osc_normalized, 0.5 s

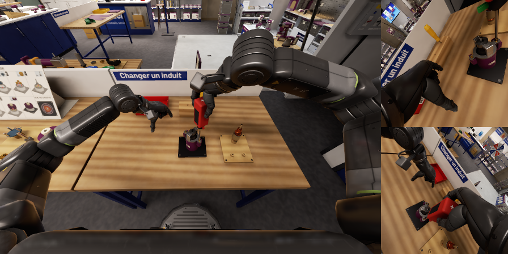R 389 -38 279, -2 2 -100, 86 51 0, 36, tips 15 21 124, 23 71 125, 6 72 125, -10 43 56, -22 41 51. L 470 134 126, 0 -1 -100, -77 63 0, 72, tips 15 12 123, 15 -106 124, 6 -44 74, -10 -40 66, -21 -39 60. Base. Head 0 50. Camera 69 1 574, 64 0 -77, 0 -100 0

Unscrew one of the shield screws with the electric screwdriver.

[0.026, 0.022, 0.325, 0.000, 0.000, 0.000, 0.56, 0.000, 0.000, 0.000, 0.000, 0.000, 0.000, 0.000, 0.000, 0.000, 0.000, 0.000, 0.000, 0.000, 0.000, 0.000, 0.005, -0.001, -0.003, 0.000, 0.000, 0.000, -0.49, 0.000, 0.000, 0.000, 0.000, 0.000, 0.000, 0.000, 0.000, 0.000, 0.000, 0.000, 0.000, 0.000, 0.000, 0.000, 0.000, 0.000, 0.000, 0.000, 0.000]
